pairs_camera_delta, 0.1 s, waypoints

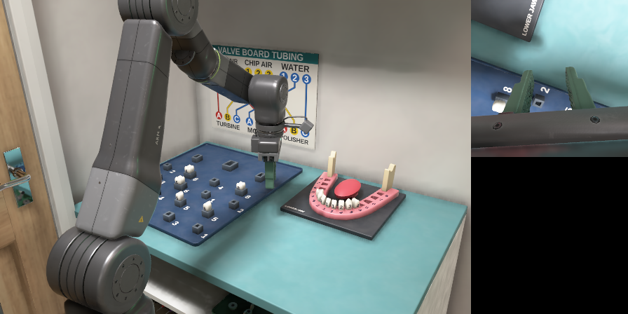R 88 56 1088, 4 92 39, -17 39 -90, 38. Base. Camera 595, -4 -92 -40

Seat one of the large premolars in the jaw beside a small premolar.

position x=-31 y=+2 z=+3 rotation rx=+0.2 ry=+5.0 rz=+2.6 | base forward=+0 left=+1 turn_left=+0.0
